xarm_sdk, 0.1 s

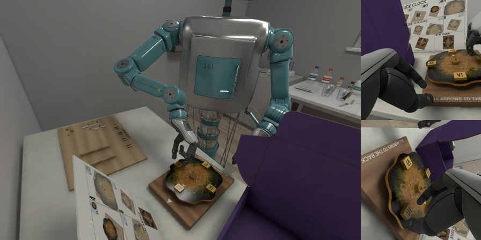R 517 -73 874, 38 -21 -90, 50 87 1, 18, tips 15 24 124, 15 70 126, 6 43 74. L 469 115 881, 16 -53 -84, -97 6 -22, 5, tips 15 -32 124, 16 -61 125, 6 -44 75. Base. Camera 953 16 1288, -85 -18 -50, -24 97 5
right.set_servo_cartesian([517.1, -72.6, 873.8, 179.6, 25.7, 150.0])
right.set_gripper_position(161)
right.move_thumb(14.7, 23.6, 124.5)
right.move_index(15.3, 70.3, 125.5)
right.move_middle(6.4, 43.3, 74.2)
left.set_servo_cartesian([469.5, 115.5, 881.1, -165.2, -30.1, -101.3])
left.set_gripper_position(46)
left.move_thumb(14.7, -32.3, 124.0)
left.move_index(15.5, -61.3, 124.9)
left.move_middle(6.2, -43.7, 74.5)
base.move(0.0, 0.0, 0.0)

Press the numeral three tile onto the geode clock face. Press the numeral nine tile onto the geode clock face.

right.set_servo_cartesian([516.8, -72.5, 874.1, 179.7, 25.7, 150.0])
right.set_gripper_position(160)
right.move_thumb(14.9, 24.2, 124.5)
right.move_index(15.2, 69.9, 125.5)
right.move_middle(6.4, 43.5, 73.9)
left.set_gripper_position(49)
left.move_thumb(14.7, -32.0, 124.1)
left.move_index(15.3, -61.8, 124.9)
left.move_middle(6.2, -43.5, 74.5)
base.move(0.0, -0.1, 0.0)
